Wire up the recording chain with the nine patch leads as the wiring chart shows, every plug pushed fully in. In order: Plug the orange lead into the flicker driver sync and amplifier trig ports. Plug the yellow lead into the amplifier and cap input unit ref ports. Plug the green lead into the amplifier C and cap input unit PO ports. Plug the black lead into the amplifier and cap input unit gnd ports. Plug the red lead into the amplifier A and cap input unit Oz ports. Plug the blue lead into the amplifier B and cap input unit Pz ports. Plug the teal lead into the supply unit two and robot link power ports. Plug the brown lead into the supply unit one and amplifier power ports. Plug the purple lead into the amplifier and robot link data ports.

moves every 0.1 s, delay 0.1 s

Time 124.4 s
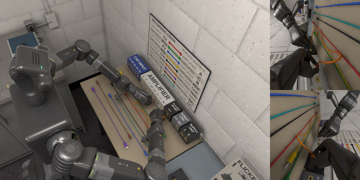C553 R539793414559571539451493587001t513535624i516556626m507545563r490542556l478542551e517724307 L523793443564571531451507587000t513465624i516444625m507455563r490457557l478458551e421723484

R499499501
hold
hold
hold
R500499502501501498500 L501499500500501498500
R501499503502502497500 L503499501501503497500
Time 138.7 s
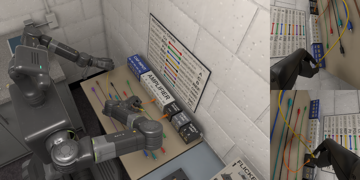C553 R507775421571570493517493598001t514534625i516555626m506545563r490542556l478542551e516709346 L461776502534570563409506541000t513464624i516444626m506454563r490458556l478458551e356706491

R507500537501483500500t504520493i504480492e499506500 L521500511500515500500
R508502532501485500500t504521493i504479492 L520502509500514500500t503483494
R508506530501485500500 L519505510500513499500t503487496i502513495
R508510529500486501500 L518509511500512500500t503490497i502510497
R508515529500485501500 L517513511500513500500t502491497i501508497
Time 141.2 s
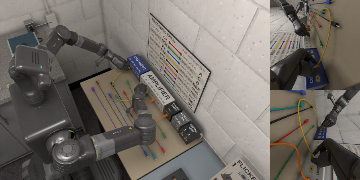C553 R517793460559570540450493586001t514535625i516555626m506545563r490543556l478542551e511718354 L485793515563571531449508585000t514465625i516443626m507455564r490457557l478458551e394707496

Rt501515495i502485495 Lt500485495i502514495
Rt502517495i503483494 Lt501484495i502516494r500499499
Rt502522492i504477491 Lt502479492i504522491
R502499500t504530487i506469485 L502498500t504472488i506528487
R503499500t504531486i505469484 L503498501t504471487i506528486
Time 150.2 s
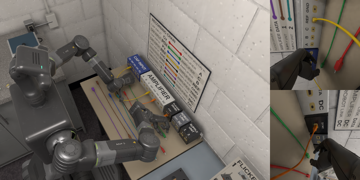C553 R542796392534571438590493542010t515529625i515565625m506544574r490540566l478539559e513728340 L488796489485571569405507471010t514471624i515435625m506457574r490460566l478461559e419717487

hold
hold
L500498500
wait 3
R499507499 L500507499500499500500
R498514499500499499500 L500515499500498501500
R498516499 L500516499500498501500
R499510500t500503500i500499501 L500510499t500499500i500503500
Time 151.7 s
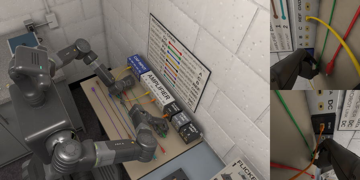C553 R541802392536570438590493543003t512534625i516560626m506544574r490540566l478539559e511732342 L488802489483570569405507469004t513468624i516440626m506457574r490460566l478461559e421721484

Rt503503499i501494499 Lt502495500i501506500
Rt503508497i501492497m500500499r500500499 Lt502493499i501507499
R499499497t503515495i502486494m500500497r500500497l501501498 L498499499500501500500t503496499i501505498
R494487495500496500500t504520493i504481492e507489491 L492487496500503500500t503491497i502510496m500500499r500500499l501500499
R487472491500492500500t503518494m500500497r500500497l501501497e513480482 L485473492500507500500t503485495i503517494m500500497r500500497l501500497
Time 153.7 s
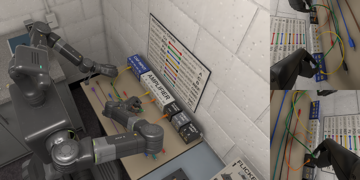C553 R507775419571570493516493598000t514536624i517556625m506545563r490543556l478542551e517712342 L468776487537571560412507547000t512465624i516445626m506455563r490459556l478458551e368701495

R500499529501490501500t503518494i502483494e497495511 L510499511500508500500t503490497i501511496
R501499529501490501500i503482493 L511499511500508499500t503491497i501509497
R502500529500489500500 L511500512500508499500
R502500529500489500500 L511500512500509500500l500500501
R503501530501489500500 L513501513500510500500m500500501r500500501
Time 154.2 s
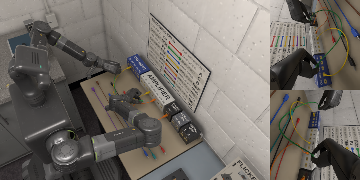C553 R507776435571570506498494600000t512537624i520556626m506545562r489543556l478542551e515709348 L474776493546570554420507559001t513465624i516444626m506455563r490457556l478458551e369700496

R504507538501486500500e493500516 L517506516500512500500
R505514545501482500500e491503518 L520514520500514500500
R506521547500479501500t507517494i499482492e488508521 L521520522500517500500
R505526541500479501500e488514518 L518525520500517500500i501510497e518535497
R504527529501481500500e489518512 L513527513500516500500t502488497i501512496r500500499
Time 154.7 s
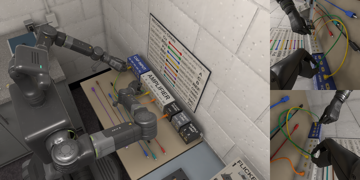C553 R509782457566571525470494595000t512538624i523555626m506545562r489543556l478542551e511710357 L483783503557571541436507577001t513465624i516444626m506455564r490457557l478458552e375706496

R503526516501483500500 L507526507500513500500t502490497i501510496m500500499l501500499
R502519507501488500500t509516494i495482491 L504517503500509499500t502491498i502509497
R501512503501493500500 L502510501500505499500
R499504501501497500500t510514495i495485493r500500499 L501503500
Rt508509497i496490496 L500500499501501500500m500500501l500500501
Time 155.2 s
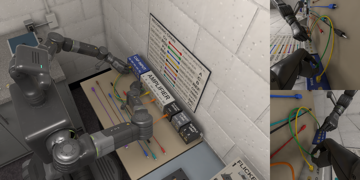C553 R510793465559570539451493587000t513537624i522555626m506545562r489543556l478542551e507718360 L487793506564570531450508586001t513465625i517444626m506455563r490457556l478458551e383718494

R499499499500499501500t506508498i497492497
Rt502510497i500493497m500500501
R501499498500500500500t500510497r500500501
hold
hold
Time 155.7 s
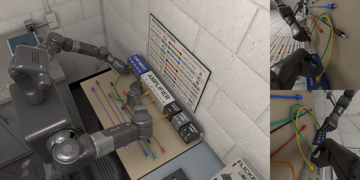C553 R510793465558571540450493586001t517535625i516557625m506545563r490543556l478542551e507718360 L487793506564570531451507587001t513465625i517444626m506455564r490457556l478458551e383718494

R501499500501494498500 L502499499499495497500
R503499501502488495500 L504499499499491494500
R504500500502490496500t499509498l501499501 L503500499499492495500
L501498499500496497500
R502498500 L502498500
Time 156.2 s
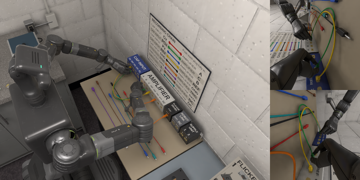C553 R511793466557567547441494580001t516535625i516557625m506545563r490543557l478542551e508720358 L488793506565567535444511582001t513465625i517444626m506455564r490457556l478458552e381721493

R504498501t501509497i501491498 L504498501
R506499502 L506499502
R506499502 L505499502
Rt500510497i502489496 Lt502490497i501510497
Rt499511496i502486495r500500499 L502498501t502491497i501509497m500500499
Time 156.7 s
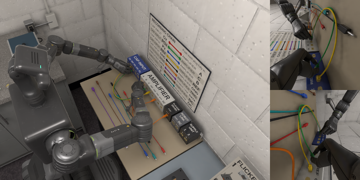C553 R513793467556567548440493580000t516536624i516557626m506545563r490543557l479541552e507721358 L490793507565567536443511582001t514465625i517444626m506455564r490457556l478458552e383722493

Rt499513495i503485494l500501499 Lt502489497i501511496
Rt500515495i503484494m500500499 Lt502487496i501513495
Rt500517494i503483493 Lt503485495i502514494l500500499
Rt501518494i503482493 Lt503483494i503515494
Lt503482494i503516494
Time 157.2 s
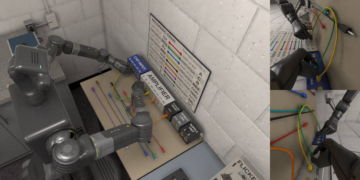C553 R513793467556567548440493580000t514536624i517556626m506545563r490543556l478542551e507720359 L490793507565567536443511582000t514465625i517445626m506455563r490457556l478458551e383722493

Lt503481493i502518493
hold
Rt505515495i497484493
R498499498t506509498i496490496
R496498497t508508498i498491497
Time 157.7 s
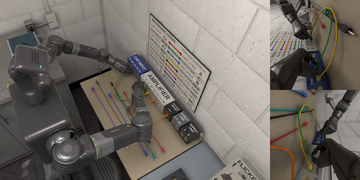C553 R513793467556567548440493580000t510536624i517555626m506545562r490543556l478542551e507720359 L490793507565567536443511582000t513465624i516445626m506455563r490457556l478458551e383722493

R496498496t508513497i502491497
R495498495t504511497i501493497
R496499496t501510497i501492497m500500501
Rt500509497i501491497l500500501
R499499499
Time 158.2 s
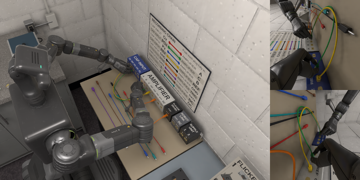C553 R511793466557567547441494580000t516536625i516557626m506545563r490543556l478542551e508720358 L490793507565567536443511582000t513465624i516445626m506455563r490457556l478458551e383722493

hold
hold
R500499500501504498500
R500500501501507497500
R502500501501506498500
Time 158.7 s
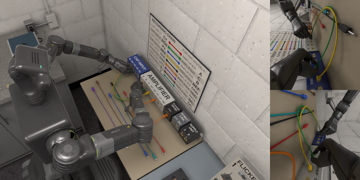C553 R512793466559566546443494582000t515536625i516557626m506545563r490543556l478542551e508721358 L490793507565567536443511582000t513465624i516445626m506455563r490457556l478458551e383722493

R504499502t500508498i502490497
R506499502
R505499502
hold
Rt500510497
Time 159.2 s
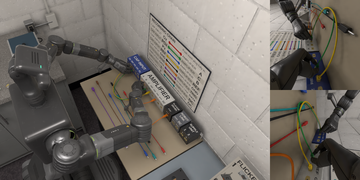C553 R514793467562565544446494584000t514535625i517557626m506545563r490543556l478542551e506722359 L490793507565567536443511582000t513465624i516445626m506455563r490457556l478458551e383722493

Rt500512496i501489496
Rt500514495i502487495
Rt500515495i502485494l501500500
Rt501516494i503483493m500500499
Rt501518494i503482493 L499498499
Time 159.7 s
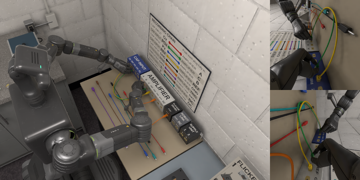C553 R514793467562565544446494584000t514536624i516556626m506545563r490543556l478542551e506722359 L490793507565567536443511582000t513465624i516445626m506455563r490457556l478458551e383722493

L497498498
L495499497
L494499497t504487496i502513495
Lt503492498i501509497
hold
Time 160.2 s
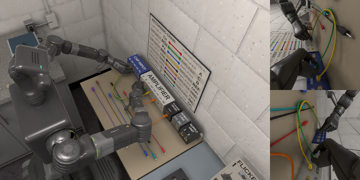C553 R514793467562565544446494584000t514536624i518556626m506545562r490543556l478542551e506722359 L488793507565566536443511582000t513465624i516444626m506455563r490457556l478458551e382722493

Ll501500501
hold
hold
hold
L500499498499506501500
L500499499499510503500
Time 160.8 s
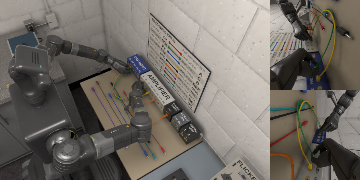C553 R514793467562565544446494584000t514536624i518556626m506545562r490543556l478542551e506722359 L488793507565567536443511582001t514466625i516444626m506455563r490457556l478458551e381722493

L502498501499508502500
L504498502
L505499501
L505498501
hold
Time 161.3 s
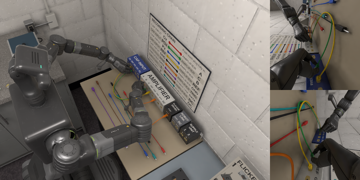C553 R514793467562565544446494584000t514536624i518556626m506545562r490543556l478542551e506722359 L490793507567569529451511586001t514466625i516444626m506455563r490457556l478458551e386721493

L502498501t501490497i502510496m500500501
Rt503518494 Lt500488496i502512495
L501499500t500486496i502514495m500499500
Lt500484495i502515495m500500499
Rt504525490i503475488 L501499500t501477491i504522490
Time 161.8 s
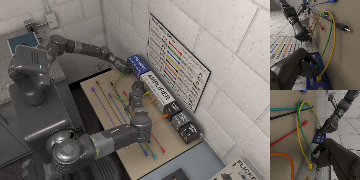C553 R514793467562565544446494584000t514536624i518556626m506545562r490543556l478542551e506722359 L490793507567569529451511586001t515465624i516445626m506455564r490457556l478458551e386721493

R501499501t504528488i503472486 L501499501t503472488i506529486
R502499501 L502499502t503471487i506529485
R504499501t504528487 L503498503
R506499501 L505498503
R508499501i505472486 L507499504
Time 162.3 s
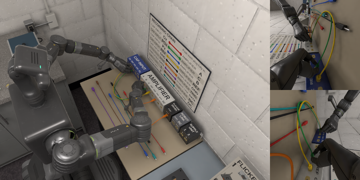C553 R514793467562565544446494584000t514537624i517556626m506545562r490543556l478542551e506722359 L490793508567569529451512587000t513464624i516445626m506455563r490457556l478458551e387722493

R509499501 L506499504
R508500501 L506498504
L506498504
hold
hold
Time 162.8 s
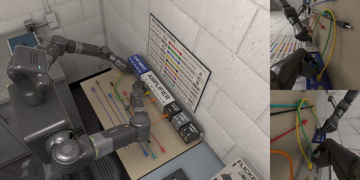C553 R515793468561565544446494584000t514537624i516556626m506545562r490543556l478542551e506722360 L491793508567569528451512587000t513464624i516445626m506455563r490457556l478458551e388722493

R508500501t504534483i507466480 L506499504t505466483i507535479l500500499
R509500501t505535482i508464479 L507499504t506465482i508536478
R510500501 L508499505t506464482
R511500501 Li507536478
R511500501500501499500 L509499506
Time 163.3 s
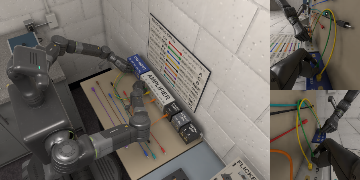C553 R515793468561566545446494584000t514537624i516556626m506545562r490543556l478542551e506722360 L491793508567569528451512587000t514464624i517445626m506455563r490457556l478458551e389722493

R512500501
L509499506
R513500501 L509499506
L507499506
R513500500
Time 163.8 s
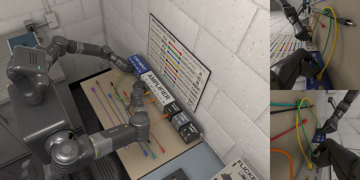C553 R515793468561566545445494584000t514537624i516556626m506545562r490543556l478542551e506722360 L492793509567569528451512587000t514464624i517445626m506455563r490457556l478458551e390722493

hold
hold
R508500501
R504499501
R506500501t503535482i507464478
R509500501
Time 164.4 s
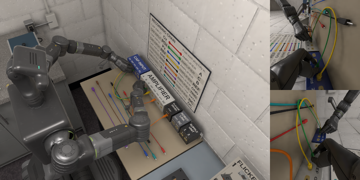C553 R515793468561565544446494584000t514537624i516556626m506545562r490543556l478542551e506722360 L492793509567569528452512587000t514464624i517445626m506455563r490457556l478458551e390722493

R512500502
R514500502
R514500502
R513500502
hold
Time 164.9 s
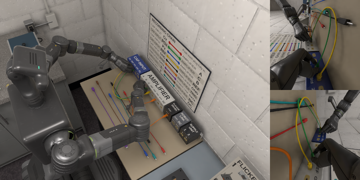C553 R516793468561565544446494584000t514538624i517556626m506545562r490543556l478542551e505723361 L492793509567569528452512587000t514464624i517445626m506455563r490457556l478458551e390723493

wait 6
R507499500t502520492i503478490 L504499504t503479492i503522490
R504499499t500502499i500498499 L501499503t500498499i500502499
R502498499t500499500i500501500 L500499502t500501500i500499500
R500498499t500498500 L500499500t500502500i499500500
R500498498t500498500i500501500 Lt500503500i500500499
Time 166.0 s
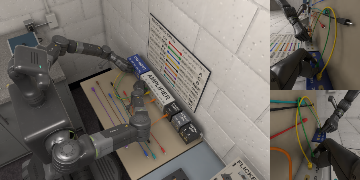C553 R516793469562565544446494584000t514537624i517558626m506545562r490543556l478542551e506722360 L492793509567569528451512587000t514464624i517443626m506455563r490457556l478458551e389722493

R500497497t500497500i500501499 L498497499t500503500i500499499
R500492495501504500500t500496500i499503499m500500502r500499502l500499501e503491501 L497491498500496500500t500504500i499495499m500500502r500501502l500501501
R499486492501509500500i498503499m500499507r500500504l501498505e504487502 L496486496500492501500t501502500m500501507r500502506l501502505
R498484485500514501500t501499500m500499505r500499504l500499503e506487497 L494484493500487501500t501500500i498497499m500501505r500501505l500502504
R499486478500517501500t501499500m500497505r500497504l500498505e507492493 L491485491500483500500t501502501i499497500m500503505r500501503l500500504
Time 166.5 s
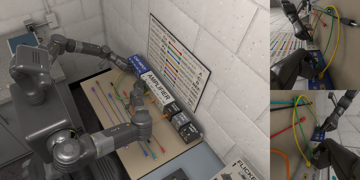C553 R516790467564565541451494587006t514532624i516562625m506544565r490542558l478541553e507719360 L492791509565569532447511584007t514469624i516438625m506456565r490458558l478459552e386720494

R499490471500519501500m500498504r500498504l500499504e507497490 L489489489500481500500t500502500i499499500m500501504r500500502l500501504
R500493467500520501500r500499505l501499504e506500489 L488492488500481501500m500501504l501501504
R500495463500521501500m500500502e505503488 L486495487500481501500r500500502
R500498460500521501500i500499500m500501502e505506486 L485497487500481500500m500499502r500500502
R500499458501520500500e504508487 L484500486500481501500r500500502l500500501
